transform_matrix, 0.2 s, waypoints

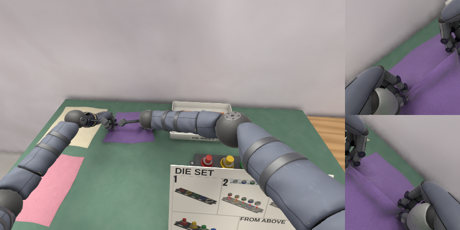R 614 146 27, 3 10 -99, 98 21 5, 0, tips 15 45 122, 23 55 125, 4 52 124, -13 49 122, -27 50 109. L 611 308 27, 1 -14 -99, -98 19 -4, 0, tips 16 -48 121, 25 -57 126, 3 -54 124, -11 -47 120, -27 -52 110. Base. Head 0 48. Camera 129 1 662, 67 0 -74, 0 -100 0
right matrix: -0.214 0.976 0.033 0.614 0.973 0.210 0.101 0.146 0.091 0.053 -0.994 0.027; gripper: 0.000; thumb: 0.015 0.045 0.122; index: 0.023 0.055 0.125; middle: 0.004 0.052 0.124; ring: -0.013 0.049 0.122; little: -0.027 0.050 0.109
left matrix: -0.190 -0.982 0.009 0.611 -0.972 0.187 -0.140 0.308 0.135 -0.035 -0.990 0.027; gripper: 0.000; thumb: 0.016 -0.048 0.121; index: 0.025 -0.057 0.126; middle: 0.003 -0.054 0.124; ring: -0.011 -0.047 0.120; little: -0.027 -0.052 0.110
base: 0.000 0.000 0.000
head: 0.000 0.839

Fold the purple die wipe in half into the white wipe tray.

right matrix: -0.211 0.977 0.029 0.613 0.973 0.207 0.102 0.146 0.093 0.050 -0.994 0.064; thumb: 0.020 0.076 0.104; index: 0.019 0.035 0.116; middle: 0.005 0.042 0.120; ring: -0.013 0.050 0.122; little: -0.028 0.050 0.109
left matrix: -0.180 -0.984 0.006 0.612 -0.975 0.177 -0.136 0.308 0.133 -0.030 -0.991 0.064; thumb: 0.020 -0.076 0.103; index: 0.019 -0.035 0.116; middle: 0.004 -0.046 0.120; ring: -0.012 -0.047 0.120
base: 0.000 0.000 0.001
